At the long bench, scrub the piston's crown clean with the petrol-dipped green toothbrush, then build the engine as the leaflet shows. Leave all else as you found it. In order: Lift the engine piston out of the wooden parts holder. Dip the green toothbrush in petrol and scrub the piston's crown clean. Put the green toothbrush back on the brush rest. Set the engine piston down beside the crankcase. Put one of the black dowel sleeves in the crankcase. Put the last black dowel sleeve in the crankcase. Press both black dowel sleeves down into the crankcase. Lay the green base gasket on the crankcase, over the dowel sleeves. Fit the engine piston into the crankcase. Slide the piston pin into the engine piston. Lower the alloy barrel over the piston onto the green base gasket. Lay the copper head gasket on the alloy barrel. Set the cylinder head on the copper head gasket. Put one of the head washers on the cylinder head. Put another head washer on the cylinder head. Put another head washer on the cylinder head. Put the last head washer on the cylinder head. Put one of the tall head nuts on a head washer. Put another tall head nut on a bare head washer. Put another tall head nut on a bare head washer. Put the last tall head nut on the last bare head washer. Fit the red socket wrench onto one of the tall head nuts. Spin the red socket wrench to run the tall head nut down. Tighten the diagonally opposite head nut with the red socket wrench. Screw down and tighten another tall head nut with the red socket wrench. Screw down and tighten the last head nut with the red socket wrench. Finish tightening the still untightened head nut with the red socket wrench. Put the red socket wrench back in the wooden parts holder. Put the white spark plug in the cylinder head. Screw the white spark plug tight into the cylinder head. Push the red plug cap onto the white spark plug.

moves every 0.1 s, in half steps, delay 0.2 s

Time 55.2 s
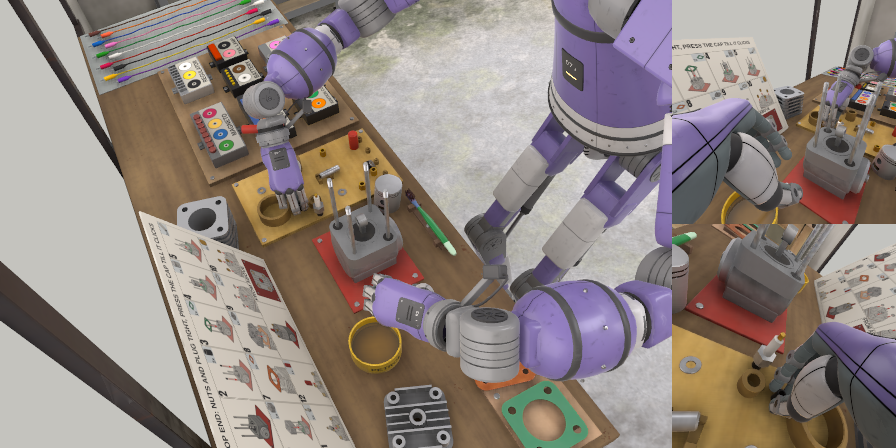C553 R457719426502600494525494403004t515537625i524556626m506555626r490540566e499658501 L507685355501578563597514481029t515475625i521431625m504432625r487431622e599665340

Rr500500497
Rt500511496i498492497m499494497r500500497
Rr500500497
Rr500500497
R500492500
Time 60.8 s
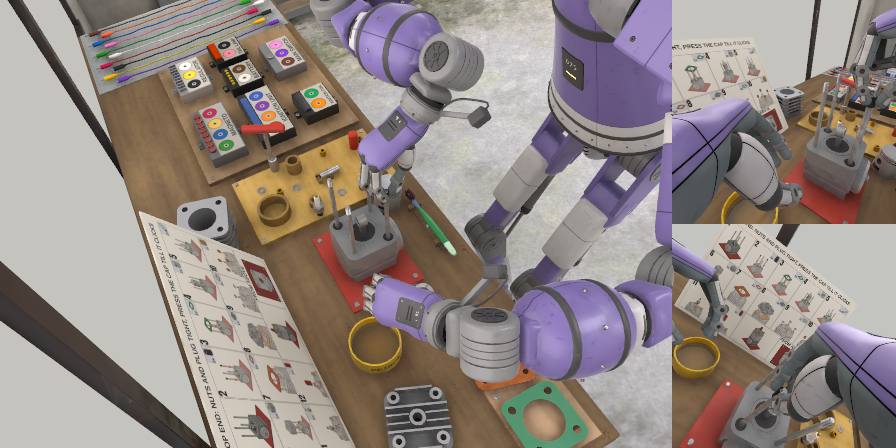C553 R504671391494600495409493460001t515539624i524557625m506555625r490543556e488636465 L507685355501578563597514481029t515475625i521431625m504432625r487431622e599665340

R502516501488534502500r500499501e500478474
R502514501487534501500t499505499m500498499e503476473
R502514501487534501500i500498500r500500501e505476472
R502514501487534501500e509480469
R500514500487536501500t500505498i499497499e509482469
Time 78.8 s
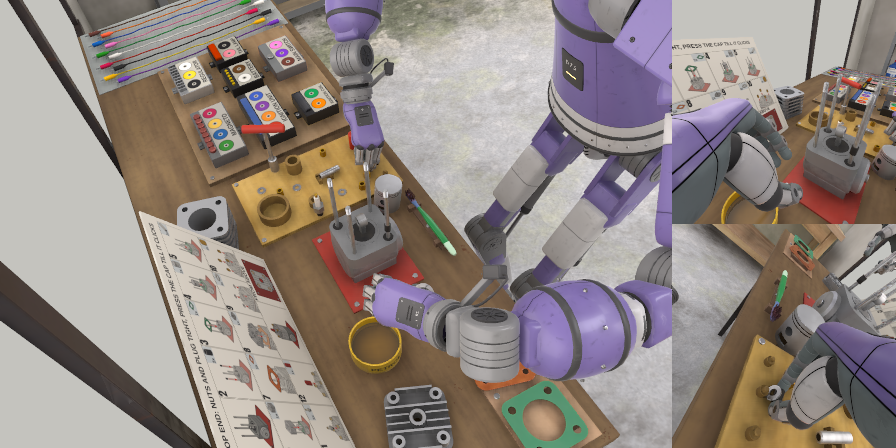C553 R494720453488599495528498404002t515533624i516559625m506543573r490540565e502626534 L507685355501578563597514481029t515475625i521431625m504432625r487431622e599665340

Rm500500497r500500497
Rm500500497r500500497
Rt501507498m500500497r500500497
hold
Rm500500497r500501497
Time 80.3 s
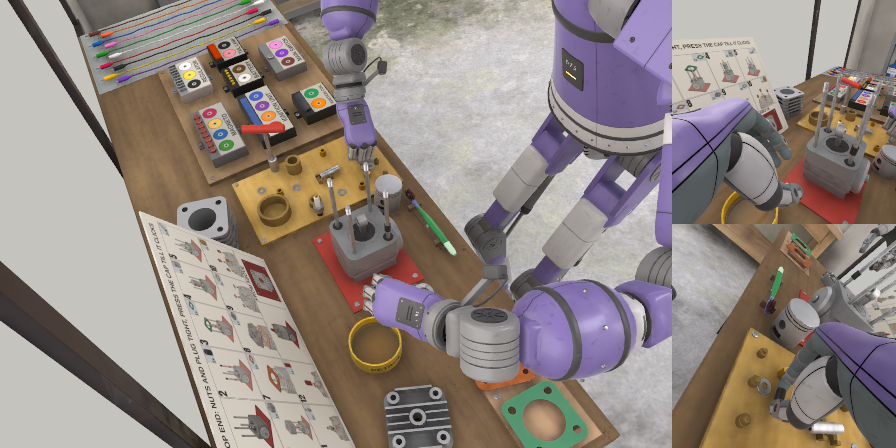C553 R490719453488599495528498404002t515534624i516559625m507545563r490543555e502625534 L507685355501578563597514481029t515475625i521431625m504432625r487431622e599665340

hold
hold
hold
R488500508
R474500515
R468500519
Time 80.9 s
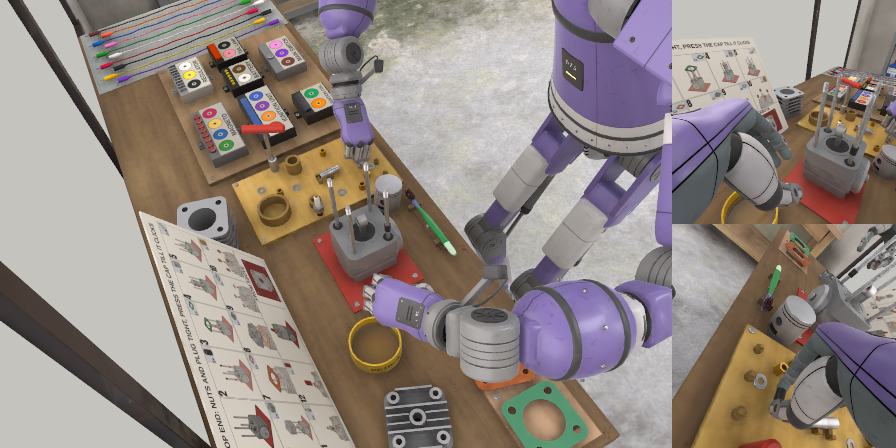C553 R489718454488599495528498404002t515534624i516559625m507545563r490543555e502625535 L507685355501578563597514481029t515475625i521431625m504432625r487431622e599665340

R468502519
R468502519
R472502516
R483506510
R494508504
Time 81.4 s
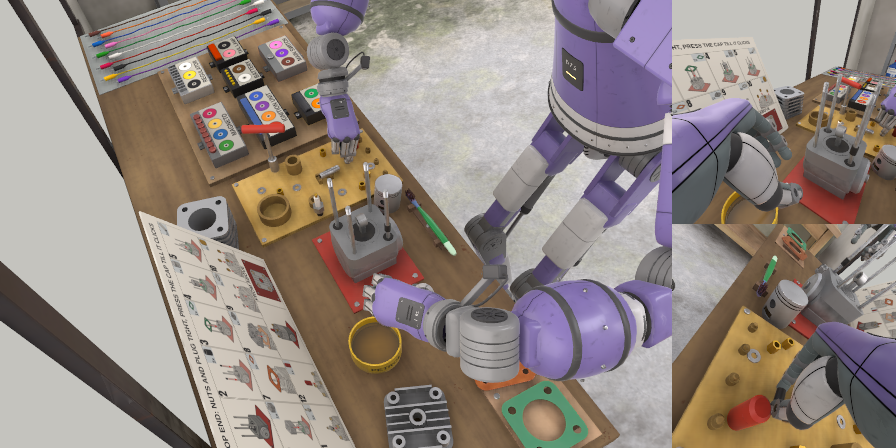C553 R480719459488599495528498404002t515534624i516559625m507545563r490543555e504626536 L507685355501578563597514481029t515475625i521431625m504432625r487431622e599665340

R497506501
hold
hold
hold
Rt501504499i501496499
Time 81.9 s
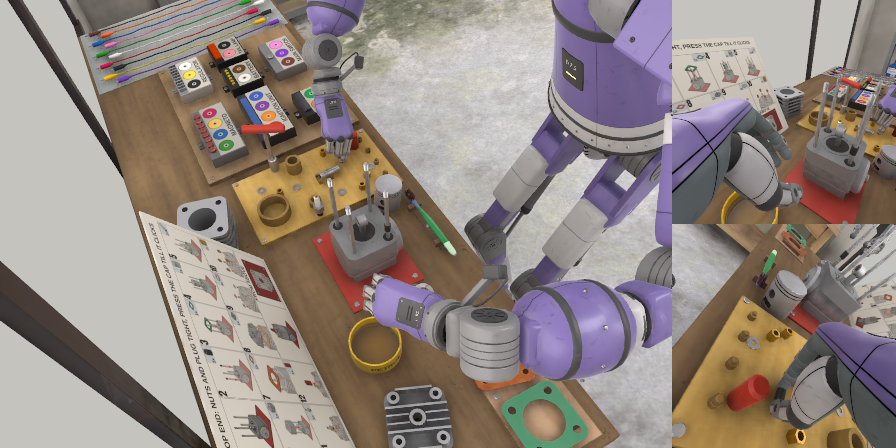C553 R479720460488599495528498404003t515534624i516559625m507545563r490543555e503627535 L507685355501578563597514481029t515475625i521431625m504432625r487431622e599665340

Rt500501500i500499500
Rt500499500i500501500
Rt500498500i500502500
Rt500498500i500502500
Rt500497500i499503500
Rt500496500i499506500m500498503r500498504
Rt500496500m500497505r500499505
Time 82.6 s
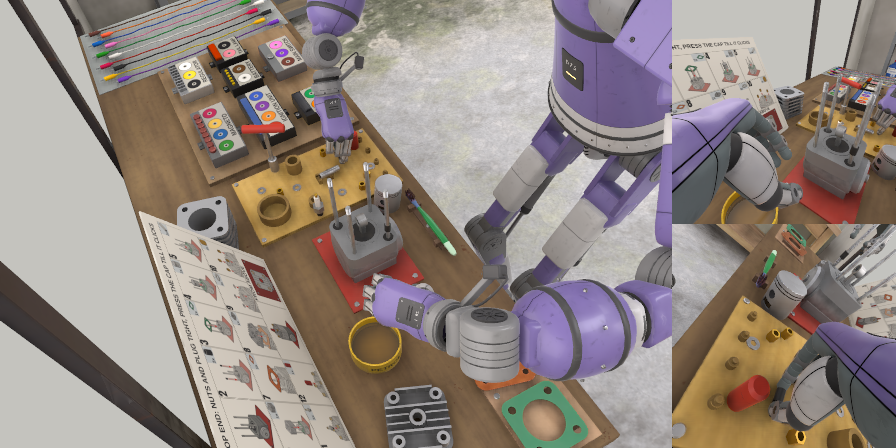C553 R479720460488599495528498404007t515531624i516562625m507545563r490543555e503627535 L507685355501578563597514481029t515475625i521431625m504432625r487431622e599665340

Rm500499507r500499505
Rt500498500r500499506
Rm500500504r500499505
Rm500500502r500499504
Rm500500502
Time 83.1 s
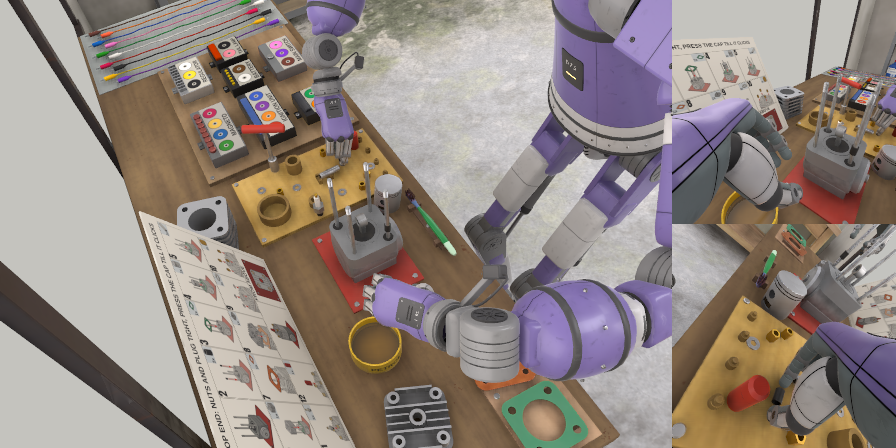C553 R479720460488599495528498404013t515527624i515567626m507543570r490541564e503627535 L507685355501578563597514481029t515475625i521431625m504432625r487431622e599665340

Rm499500502r500500501
Rr500500501
Rm500501502
R500496500
R500484500m500501501
R500476500500504500500
R500476500499510502500
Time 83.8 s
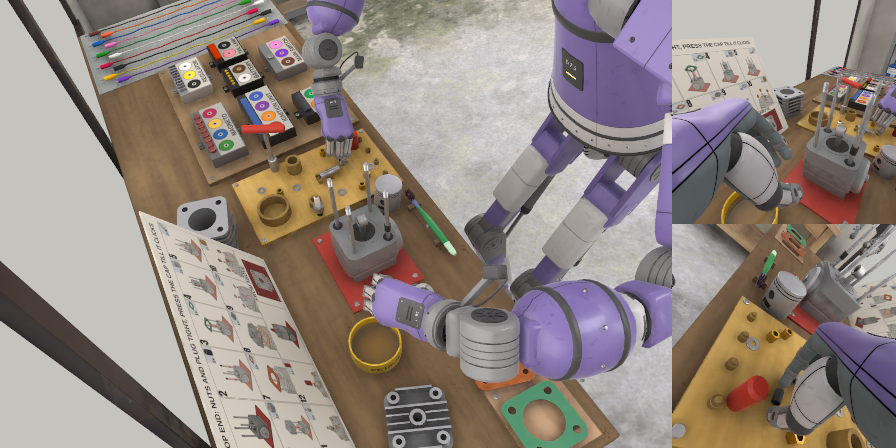C553 R479718460488599495528498404013t515527624i515567626m507543574r490540566e504626536 L507685355501578563597514481029t515475625i521431625m504432625r487431622e599665340

R500478500499520502500
R500480500501528503500
R500480500501532503500e508478512
R503480499499534502500
R503480499499534502500
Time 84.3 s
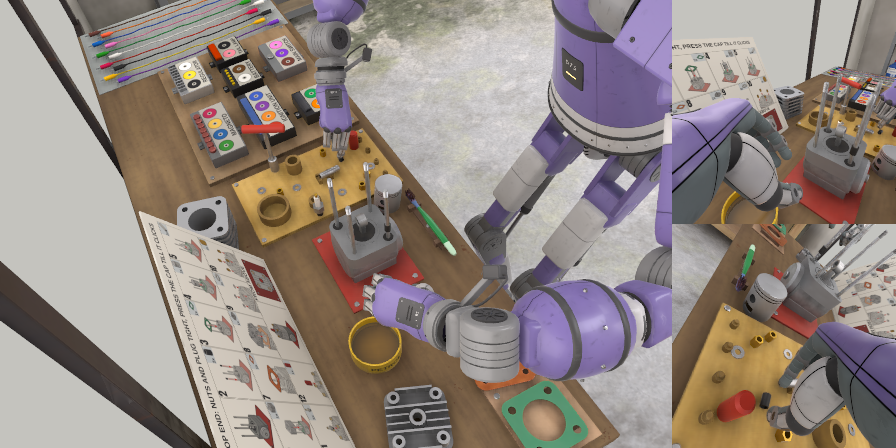C553 R479712460485599498508499400013t515527624i515567626m506543574r490540566e506622539 L507685355501578563597514481029t515475625i521431625m504432625r487431622e599665340

R503482499499534502500
R501484498499530502500
R498488499500524500500
R498492499500516500500
hold
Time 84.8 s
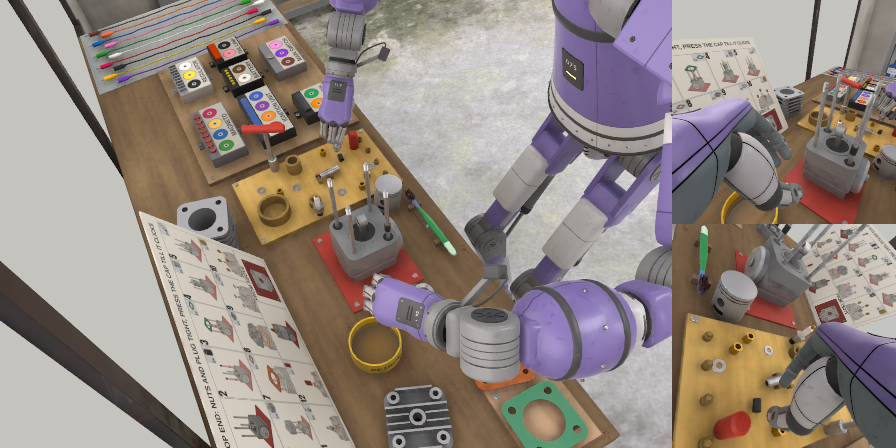C553 R479708460484599502480499402013t515527624i515567626m506543574r490540566e510621543 L507685355501578563597514481029t515475625i521431625m504432625r487431622e599665340

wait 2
Rt500499501i500502501
Rt500491502i499511502
Rt500477502i499525501
Rt500468499i500532498
Rt501471497i501526496
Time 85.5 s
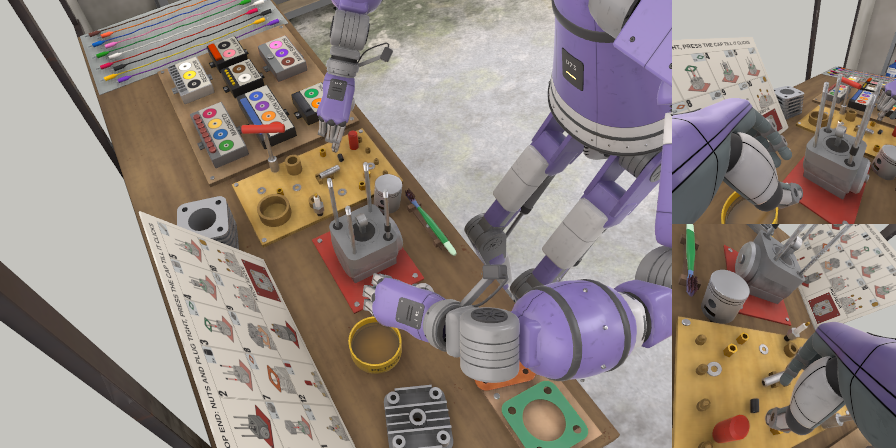C553 R479707460483599502478498403029t515517626i514579628m506543574r490540566e510621543 L507685355501578563597514481029t515475625i521431625m504432625r487431622e599665340

hold
hold
Rt500497499
hold
hold
hold
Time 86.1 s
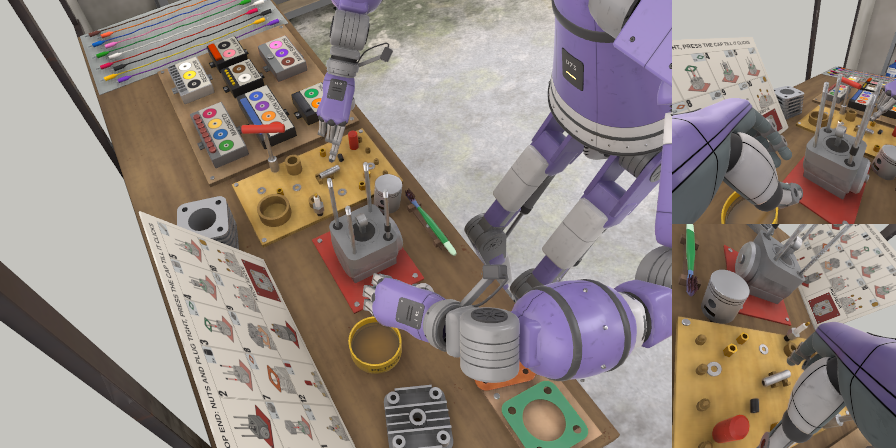C553 R479707460483599502478498403070t515488623i515602625m506543574r490540566e510621543 L507685355501578563597514481029t515475625i521431625m504432625r487431622e599665340

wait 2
Rt500502501i500499500
R500502500503506503500t500512502i500494501
R500504500505514504500t500516501i500489500
R503506499507522505500t500514499
R501506498510528508500t500509494i500496498
R499504497511532511500t500509488i500494490
R499504497510534513500t500510484i500489482
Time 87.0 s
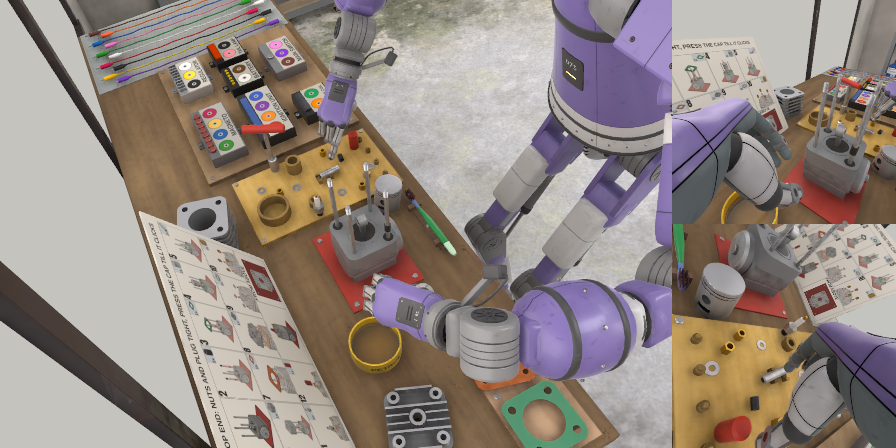C553 R479708460481598508466501406047t516504624i515590626m506543574r490540566e509624542 L507685355501578563597514481029t515475625i521431625m504432625r487431622e599665340

R501506498511532511500t501510488i501489484
R502506496511532511500t501512493i501491491
R500506496509532510500t501510498i501490498e472524463
R499508497511532511500t500505499i500495500
R498506499511532511500i501495500
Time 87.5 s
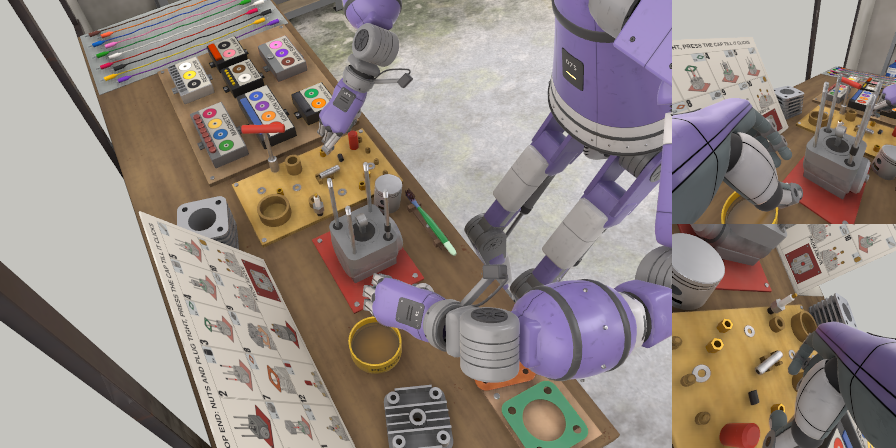C553 R479710460476594524439505421023t517520607i516575608m506543574r490540566e504630535 L507685355501578563597514481029t515475625i521431625m504432625r487431622e599665340

R501506498511534511500t500499500i501496500
R499508497511534509500
R499508497511532509500t501503500i500498500
R499506497511532511500t500500499
R498506499511532511500t500503499i500497499m500500499r500500499
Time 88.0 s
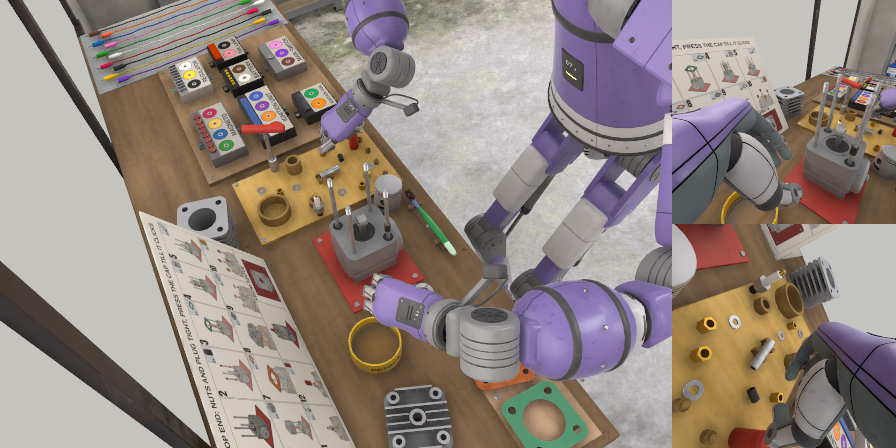C553 R479711460478589540417505444017t517523607i518567608m506543574r490540566e498639523 L507685355501578562597514481029t515475625i521431625m504432625r487431622e599665340

R500510500511532509500t500501500i500499500m500500501r499500500
R498510499511528509500t500502500i500498499m500500499r500500499e490526450
R498518499508518506500t500501500i500501500m500500501r500500501e494518463
R500524500503508503500t500501500
R502518501
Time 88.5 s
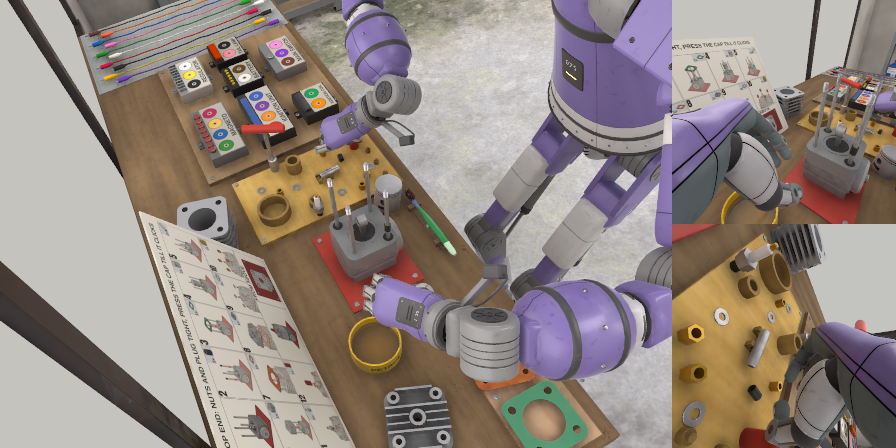C553 R478713460483583554405500469013t517526606i518565607m506543574r490540565e495646511 L507685355501578562597514481029t515475625i521431625m504432625r487431622e599665340

hold
hold
R500516500
R500532500
R500536500
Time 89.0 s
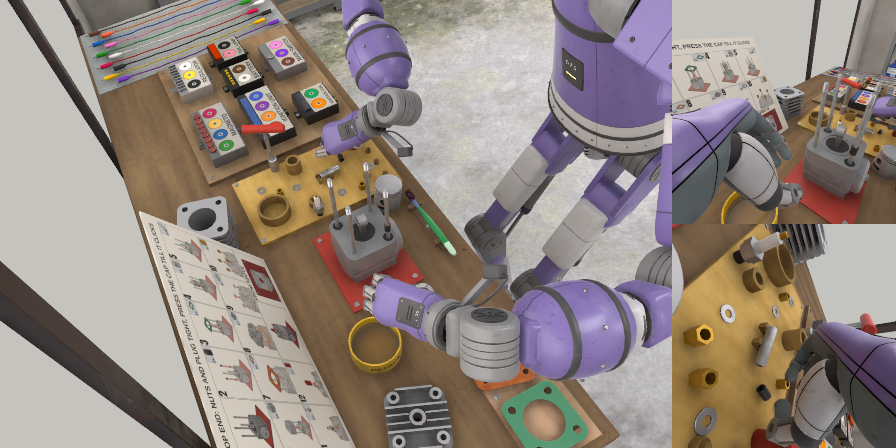C553 R478717460484582554404500471012t517527606i518566607m506543575r490540567e496648510 L507685355501578563597514481029t515475625i521431625m504432625r487431622e599665340

R500528500
R500516500
R500506500
hold
hold
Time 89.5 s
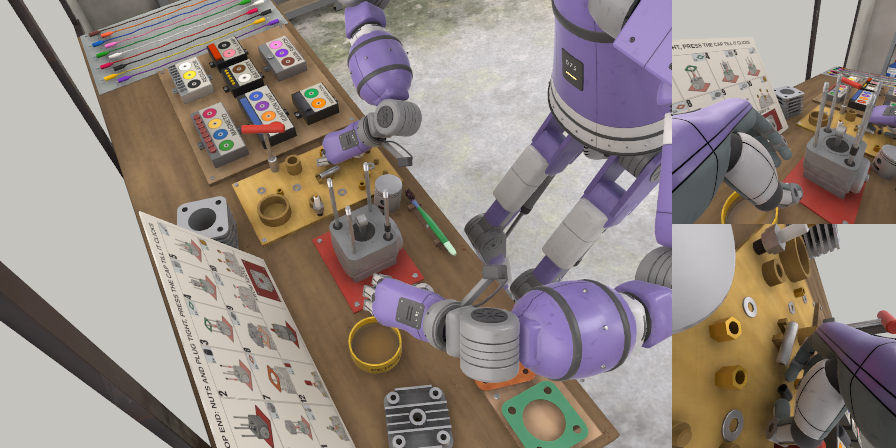C553 R478724460484582555404500471012t517527606i518566607m506543575r490540567e497651508 L507685355501578563597514481029t515475625i521431625m504432625r487431622e599665340

R500502500
hold
R500504500
Ri500501501
hold
hold
Rt501500501
R500506500
Ri499501502
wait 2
Rt501505500i500496501
Ri501495500
hold
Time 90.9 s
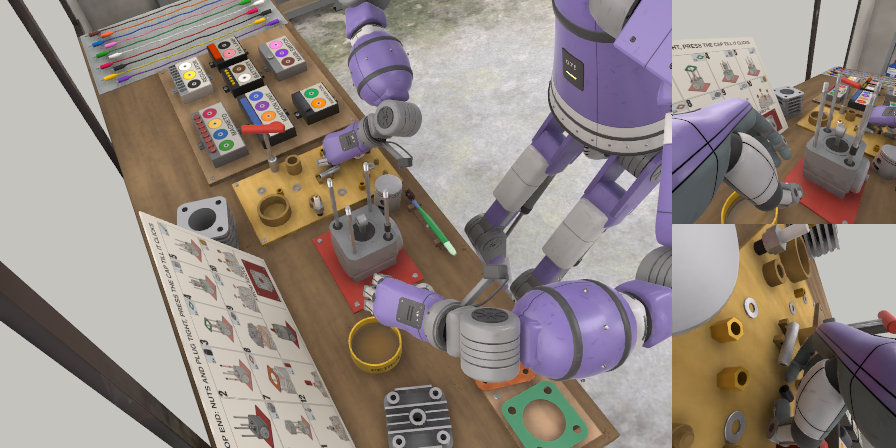C553 R478724460483582554404499471011t517528606i517565608m506543575r490540567e497651508 L507685355501578563597514481029t515475625i521431625m504432625r487431622e599665340

Ri500495500
hold
Rt500502500i500496500
Rt500502500i500495500
Rt500503500
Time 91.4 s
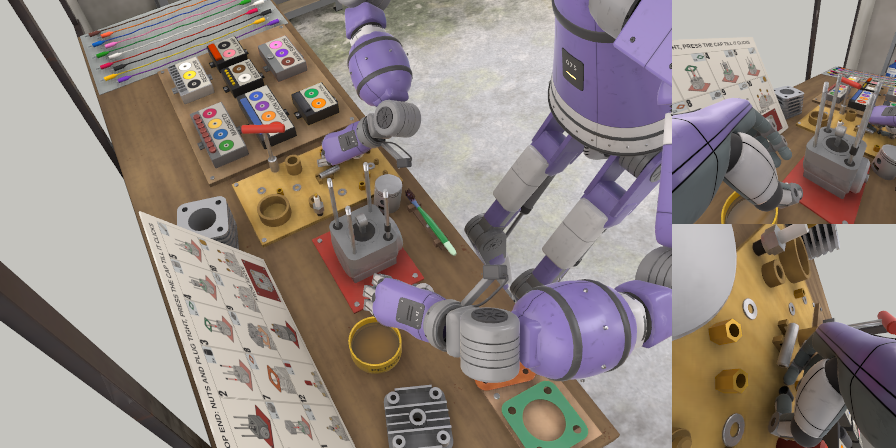C553 R478724460483582554404499471004t517533606i518561607m506543575r490540567e497651508 L507685355501578563597514481029t515475625i521431625m504432625r487431622e599665340

Ri500496501
Rt501503500i501496501
Rt501499500i500499500m500500499r500500499
Rt501501498i501497498m500500497r500500497
hold
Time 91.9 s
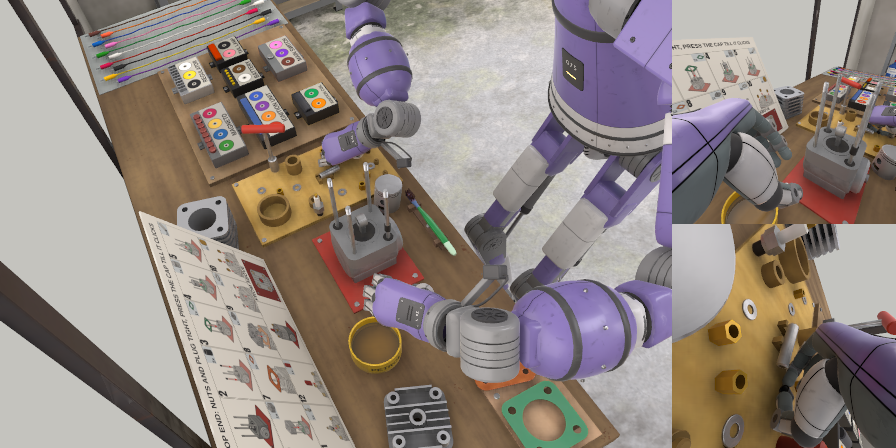C553 R478724460483582554404499471001t517535606i519558608m506543574r490540566e497651508 L507685355501578563597514481029t515475625i521431625m504432625r487431622e599665340

Rt501503499m500500497r500500497
R504506502i500497500m500500497r500500497
Rm500500497r500500497
R504504502m500500497r500500497
R504498502
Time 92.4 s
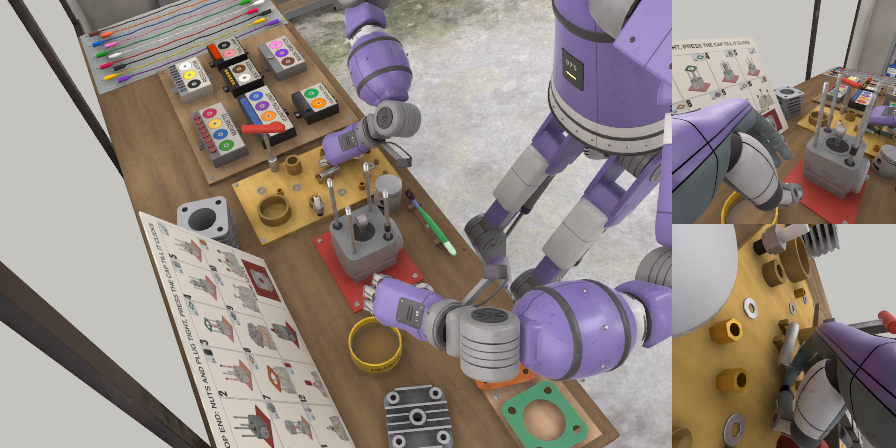C553 R478724460483582554404499471000t517535605i519558606m506543569r490540561e497651508 L507685355501578563597514481029t515475625i521431625m504432625r487431622e599665340

R503494503m500500497r500501498
R499490502
R498488499t500502499m500501498
R500488500i500498500m500501500
R500488500m500500501r500500501
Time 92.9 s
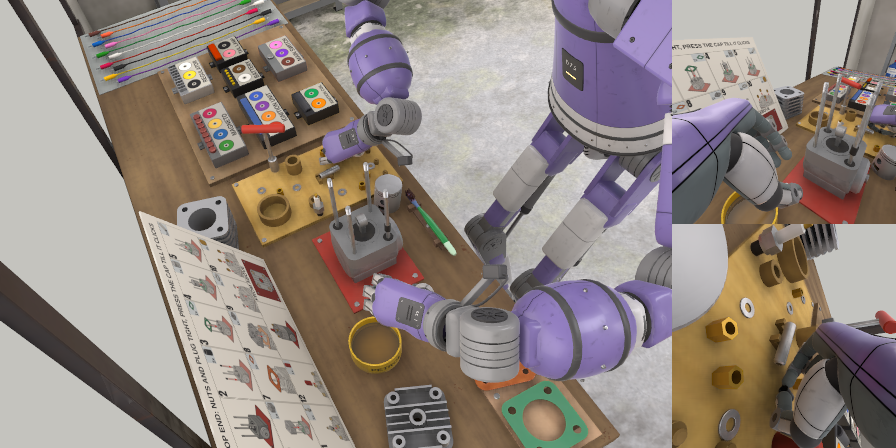C553 R478722460484582554404500471001t518535606i518557607m506544566r490541559e497650509 L507685355501578563597514481029t515475625i521431625m504432625r487431622e599665340

R500488500m500500502
R500488500
R500490500e494490500
R500492500
hold
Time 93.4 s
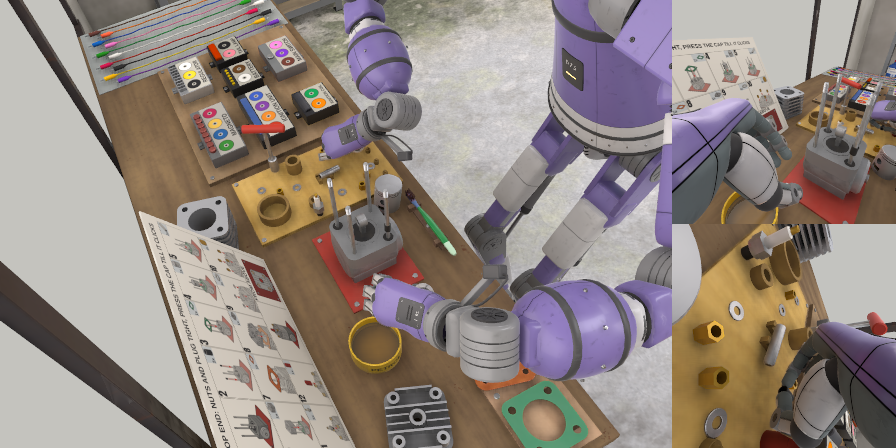C553 R478719460483582554404500471001t517535606i518557608m506544567r490541560e496649510 L507685355501578563597514481029t515475625i521431625m504432625r487431622e599665340

hold
Rt500502500i501497499m500500501r500500501
hold
R497500497499498497500
R489500489495498496500
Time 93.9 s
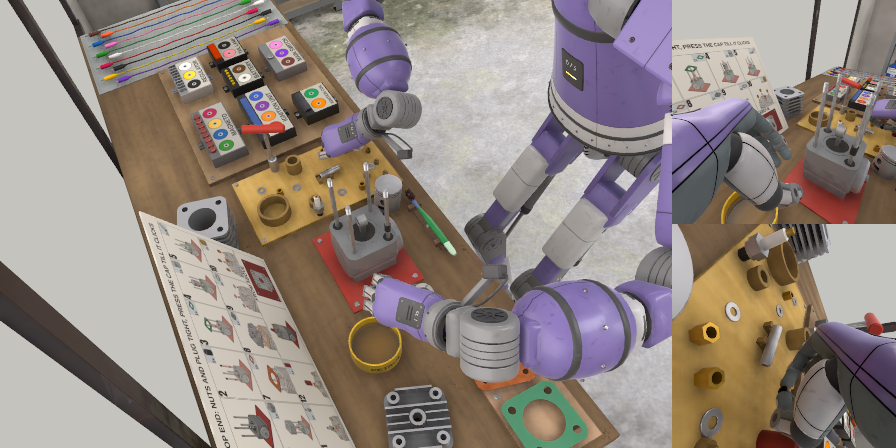C553 R478718460484582554404500471001t517535606i519557608m506544568r490541560e496648509 L507685355501578563597514481029t515475625i521431625m504432625r487431622e599665340

R486500488488496493500
R490498494479492487500
R494496500472488484500
R493498501469486481500
R495498502469486481500
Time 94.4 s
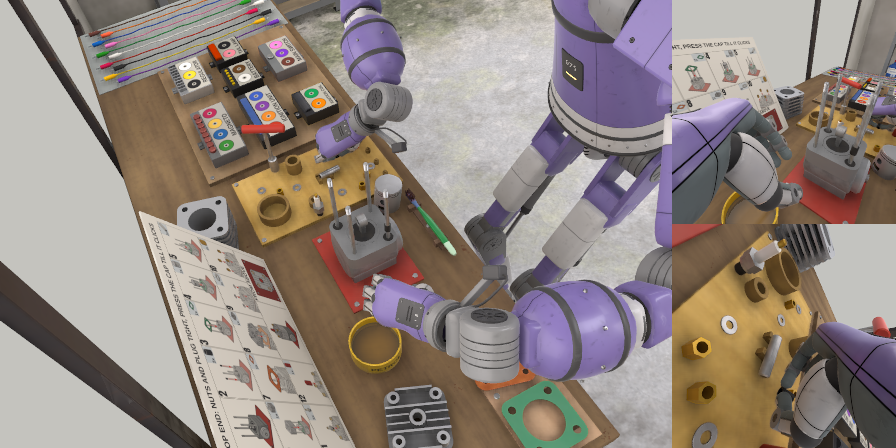C553 R476718458488590542406504465000t517535607i519556608m506544568r490541560e497644516 L507685355501578563597514481029t515475625i521431625m504432625r487431622e599665340

R495498502469488481500t500503498i500497498
R495498502469488481500t500504498m500500499r500500499
R493500501471488481500
R493500501470488483500
R495500502468488483500m500500499
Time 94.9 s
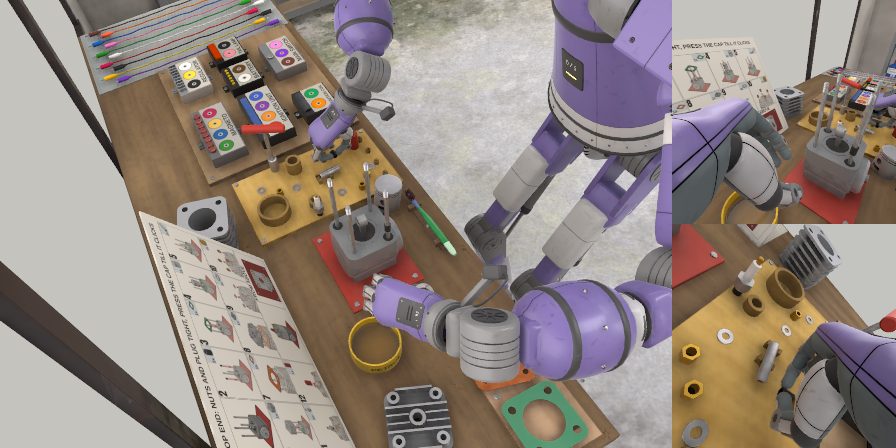C553 R475718457502599515412509453001t517535607i519556608m506544567r490541560e502636531 L507685355501578563597514481029t515475625i521431625m504432625r487431622e599665340

R495500502469486481500
R495502502469486481500i501496498r500501499
R496502500471488481500i501497498m500500499e502478510
R496502500471488481500
R494500500473488482500t501503499m500500501r500499501
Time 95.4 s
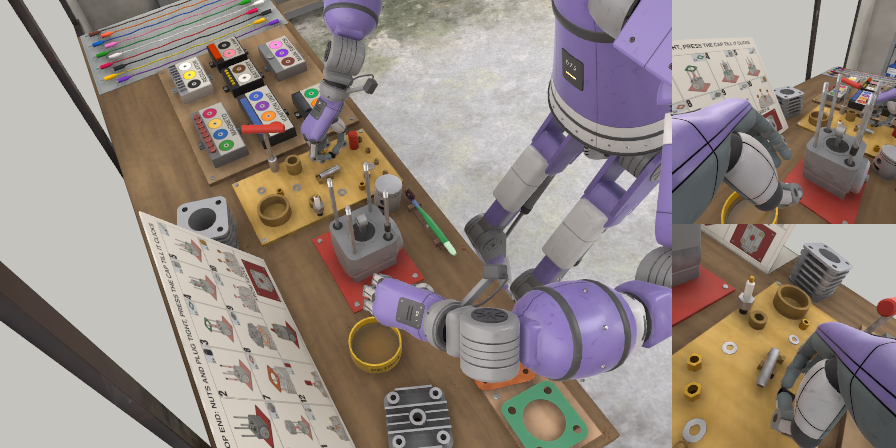C553 R474719457519598489420508440000t517535607i519556608m506544566r490542559e506630537 L507685355501578563597514481029t515475625i521431625m504432625r487431622e599665340

R496502498479492487500
R496500500486496492500
R497502503489496491500i500498499m500500501
R497502501488494493500
R497504497484492491500
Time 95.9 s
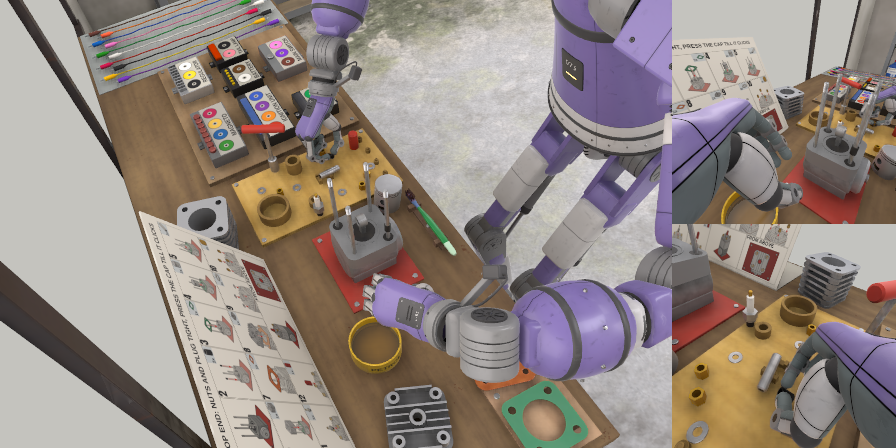C553 R473719457531591473426506433001t517535607i519556607m506544567r490541560e504627536 L507685355501578563597514481029t515475625i521431625m504432625r487431622e599665340

R498506499479490487500
R497504501478490486500
R497502501479492489500
R498500499486496492500
hold
